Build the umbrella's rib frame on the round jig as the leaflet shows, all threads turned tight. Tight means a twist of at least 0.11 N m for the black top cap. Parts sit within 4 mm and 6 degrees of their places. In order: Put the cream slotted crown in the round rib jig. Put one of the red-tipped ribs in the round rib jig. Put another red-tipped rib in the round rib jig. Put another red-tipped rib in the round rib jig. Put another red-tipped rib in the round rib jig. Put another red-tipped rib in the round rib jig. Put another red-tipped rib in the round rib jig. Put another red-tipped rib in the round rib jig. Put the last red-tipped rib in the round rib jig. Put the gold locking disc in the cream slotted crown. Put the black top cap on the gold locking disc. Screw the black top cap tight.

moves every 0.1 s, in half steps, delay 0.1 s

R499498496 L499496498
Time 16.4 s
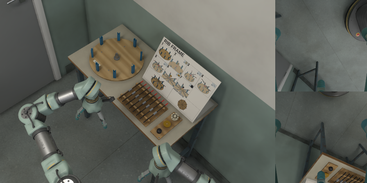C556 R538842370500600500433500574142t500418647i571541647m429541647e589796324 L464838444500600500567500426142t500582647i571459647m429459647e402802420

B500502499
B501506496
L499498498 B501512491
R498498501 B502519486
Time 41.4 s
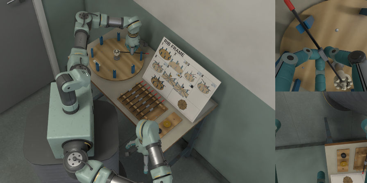C556 R523841396500600500492500600142t500418647i571541647m429541647e536799329 L510877580500600500495500400006t500514646i506494644m493494644e441806568

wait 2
L499496498i496505497
Lt500498498i501502499m499502499
Lt500508500i512496502m489496502
Lt500514501i518492503m483492503
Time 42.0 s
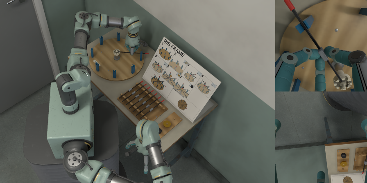C556 R523841396500600500492500600142t500418647i571541647m429541647e536799329 L510877580500600500495500400010t500516646i508493644m491493644e441806568

Lt500514501i519492503m483492503
L499492498i511494501
L499478498t500503500i504498500m496498500
L499464496
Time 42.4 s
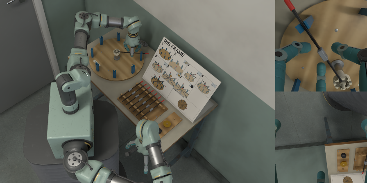C556 R523841396500600500492500600142t500418647i571541647m429541647e536799329 L510876580500600500495500400043t500530647i526485647m475485647e441806568

L502454486
L507456467500496500500
L517460432500490500500
L526468401500482500500
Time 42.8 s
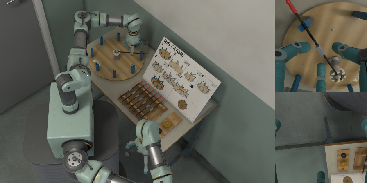C556 R523841396500600500492500600142t500418647i571541647m429541647e536799329 L511870576500600500497500400043t500530647i526485647m475485646e441805568

L533476372500476500500
L536484359500470500500
L539492351500466500500
L539498351500462500500e583520495
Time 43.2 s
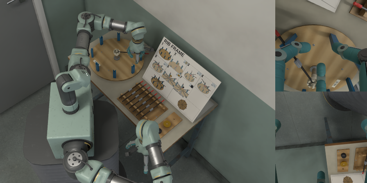C556 R523841396500600500492500600142t500418647i571541647m429541647e536799329 L518867553500600500513500401043t500530647i526485647m475485646e449807568

L539504349500460500500e597518488
L539508349498458499500e605520482
L539512349498458499500e613528474
L537516350498458499500e621542462
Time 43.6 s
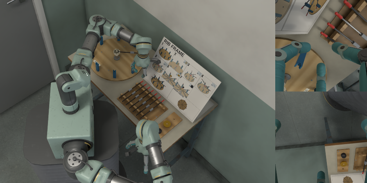C556 R523841396500600500492500600142t500418647i571541647m429541647e536799329 L525868528500600500536500407043t500530647i526485647m475485646e465811565

L537520350500460500500e626548453
L536524352500462500500e627548443
L537530357500464500500
L535534364498468499500
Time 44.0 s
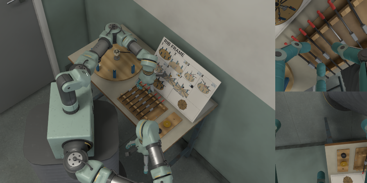C556 R523841396500600500492500600142t500418647i571541647m429541647e536799329 L532873503500600500556500417043t500530647i526485647m475485646e487818556

L529536384498474499500
L523536405498480499500
L514532435
L507528460500494500500
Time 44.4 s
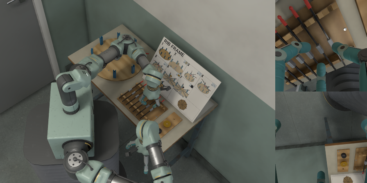C556 R523841396500600500492500600142t500418647i571541647m429541647e536799329 L537879486500600500566500425043t500530647i526485647m475485646e501826546

L503518482
hold
hold
hold
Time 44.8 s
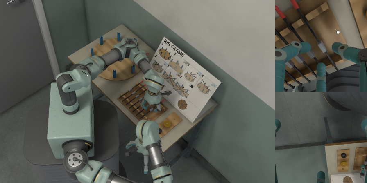C556 R523841396500600500492500600142t500418647i571541647m429541647e536799329 L537882483500600500567500426043t500530647i526485647m475485646e502827544

L498498499
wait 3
L498498501
hold
L498498501
hold
hold
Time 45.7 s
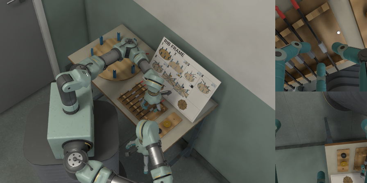C556 R523841396500600500492500600142t500418647i571541647m429541647e536799329 L537882484500600500567500426043t500530647i526485647m475485646e502828544

L498514499t500491500i493504500m507504500
L498530499t500488500i489506500m510506500
L498536501t500488500i489506500m510506500
L498528499t500494500i495503500m505503500
L498514499t500495498i494503497m505503498
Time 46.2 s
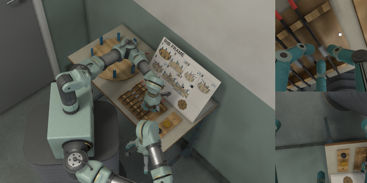C556 R523841396500600500492500600142t500418647i571541647m429541647e536799329 L537887484500600500567500426020t500518647i516491647m484491647e501830544

Lt500497500i497502500m503502500
Lt500498499i497502499m502501499
L498498499t500495498i494504497m505503497
Lt500492496i491506495m509505495
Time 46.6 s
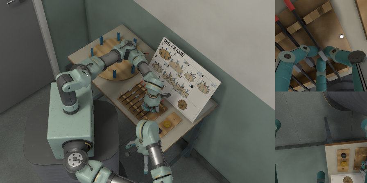C556 R523841396500600500492500600142t500418647i571541647m429541647e536799329 L537888484500600500567500426014t500515646i513492646m487492646e501831544

hold
Li493505496
L498494499t500492497m505505498
L498478499
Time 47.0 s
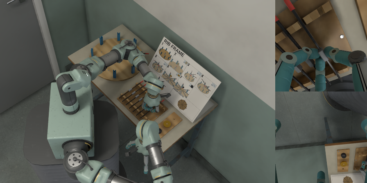C556 R523841396500600500492500600142t500418647i571541647m429541647e536799329 L537888484500600500567500426006t500514646i507494644m492493643e501831544

L498458501
L488442513
L474436532
L455436564
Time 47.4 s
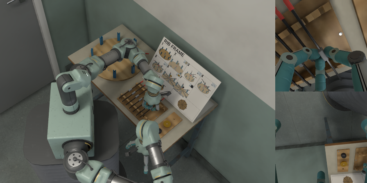C556 R523841396500600500492500600142t500418647i571541647m429541647e536799329 L536882485500600500567500426006t500514646i507494644m493494644e500826546

L438438594
L428446619
L427454631
L431464638
